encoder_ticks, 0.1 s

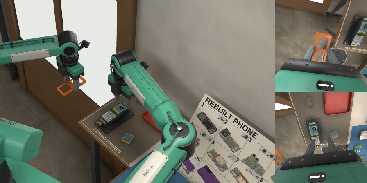R joints 94 10 -94 69 -84 89 -106, 676 12 124, -2 0 -100, -25 -97 0, 43. L joints 89 40 -86 88 89 -93 31, 659 229 119, 0 0 -100, -29 -96 0, 48. Torso joints 596. Camera -308 -538 1423, 60 30 -74, 49 -87 5
3120,2157,982,2833,1087,3060,837,43,3057,2498,1074,3045,3055,988,2400,48,596

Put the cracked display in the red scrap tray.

3095,2099,972,2731,1072,3038,810,43,3069,2506,1058,3046,3064,993,2395,39,596
